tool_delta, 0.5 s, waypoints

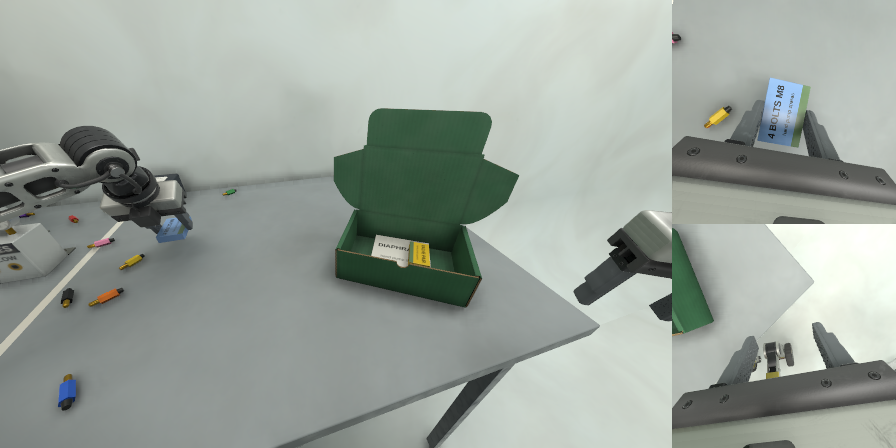R 362 235 179, 5 99 16, 96 0 -28, 70. L -361 278 410, -14 88 45, 96 0 29, 49. Base. Head 18 34. Camera 346, 0 55 83, 100 0 0

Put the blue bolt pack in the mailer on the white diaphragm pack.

R500500500500500500500 L447649400504500493490 B500500500
